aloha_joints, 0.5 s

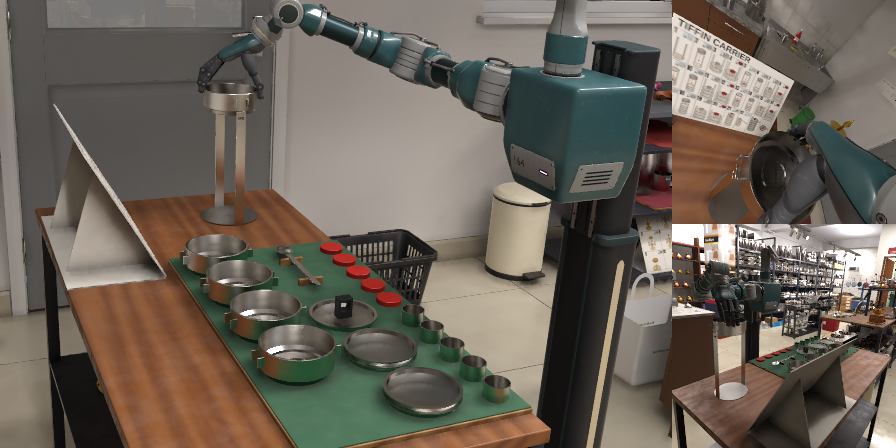R joints 99 91 -79 81 80 -69 12, 482 -616 301, 8 1 -100, 92 -39 7, 96, tips 14 -19 119, 21 114 120, 4 114 122, -12 111 120, -28 104 102. Torso joints 659. Base. Camera 1129 1317 737, -41 -85 -34, -91 41 5
[1.723, 1.594, -1.374, 1.407, 1.394, -1.201, 0.215, 1.00, 0.014, -0.019, 0.119, 0.021, 0.114, 0.120, 0.004, 0.114, 0.122, -0.012, 0.111, 0.120, -0.028, 0.104, 0.102, 0.659, 0.000, 0.000, 0.000]

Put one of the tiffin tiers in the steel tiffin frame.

[1.699, 1.607, -1.390, 1.422, 1.399, -1.163, 0.225, 1.00, 0.011, -0.002, 0.123, 0.019, 0.095, 0.126, 0.005, 0.103, 0.124, -0.011, 0.101, 0.123, -0.028, 0.105, 0.102, 0.659, 0.000, 0.000, 0.000]
